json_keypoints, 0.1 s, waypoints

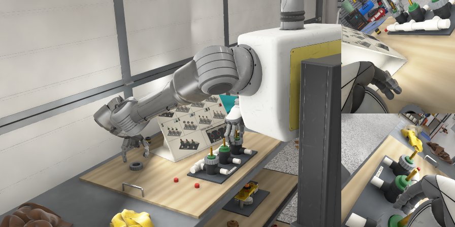R 555 -215 88, 1 0 -100, -26 97 0, 60, tips 13 14 134, 26 90 136, 7 90 136, -12 47 60. L 726 208 64, 0 0 -100, 4 100 0, 77, tips 11 -4 134, 26 -97 136, 6 -97 135, -11 -43 71. Base. Camera -700 833 741, 83 -47 -30, -52 -85 -7
{"right": {"points": [554.0, -214.6, 208.0, 565.2, -253.4, 88.1, 544.5, -175.9, 87.9], "thumb": [12.5, 13.7, 134.1], "index": [26.3, 90.3, 135.7], "middle": [6.8, 90.1, 135.6], "ring": [-11.5, 47.0, 60.2]}, "left": {"points": [726.0, 208.2, 184.4, 728.0, 256.8, 64.5, 723.9, 159.8, 64.4], "thumb": [11.0, -4.0, 133.7], "index": [25.5, -97.3, 135.6], "middle": [6.4, -97.3, 135.4], "ring": [-10.9, -43.4, 71.3]}, "base": [0.0, 0.0, 0.000]}

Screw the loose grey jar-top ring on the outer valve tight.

{"right": {"points": [554.7, -213.2, 208.0, 582.2, -243.4, 88.2, 528.6, -183.1, 87.9], "thumb": [12.5, 12.8, 134.1], "index": [26.3, 89.1, 135.7], "middle": [6.8, 89.3, 135.6], "ring": [-11.5, 45.5, 63.2]}, "left": {"points": [726.0, 209.0, 183.9, 728.5, 257.2, 63.9, 724.1, 160.9, 63.8], "thumb": [11.4, -4.6, 133.5], "index": [25.6, -97.5, 135.6], "middle": [6.4, -97.4, 135.4], "ring": [-10.9, -43.4, 71.4]}, "base": [-0.1, 0.1, 0.000]}
